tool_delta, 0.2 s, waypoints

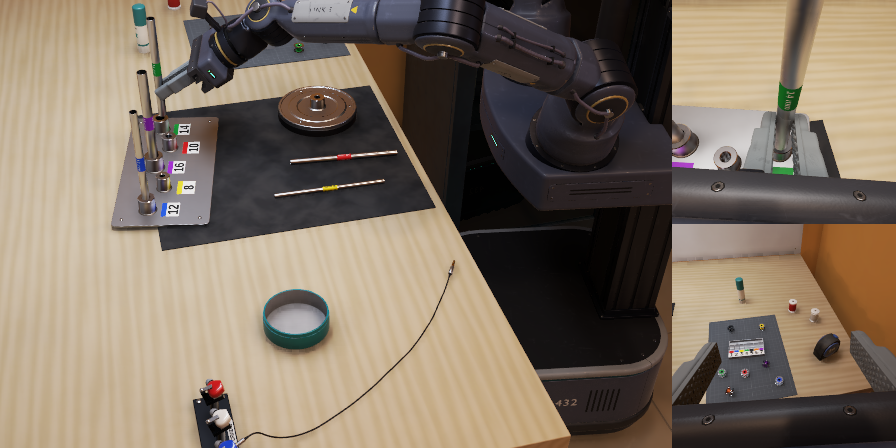R 98 615 1856, -92 40 -1, -6 -12 99, 110. L -284 855 1410, -83 56 -2, -2 0 100, 13. Camera 945, 0 63 78, 100 0 0

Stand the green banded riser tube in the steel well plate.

R500500500500500500500 L500500505500500500487
